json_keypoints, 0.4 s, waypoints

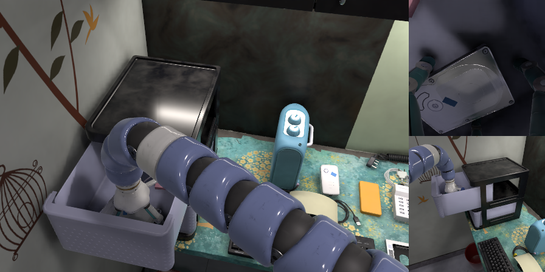R 792 178 228, -4 -2 -100, -89 45 3, 136, tips 0 -77 147, 62 34 148, -70 40 147. Camera 239 332 1060, 61 -39 -69, -54 -84 1
{"arm": {"points": [796.6, 180.8, 348.2, 861.2, 143.1, 226.2, 721.9, 213.4, 230.6], "thumb": [0.0, -77.0, 146.5], "index": [61.5, 34.1, 147.7], "middle": [-70.3, 39.6, 146.6]}}

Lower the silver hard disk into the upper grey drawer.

{"arm": {"points": [796.5, 180.7, 358.8, 858.1, 144.3, 236.8, 724.6, 211.7, 241.1], "thumb": [0.0, -73.7, 146.4], "index": [63.7, 35.6, 147.2], "middle": [-63.7, 36.7, 146.7]}}
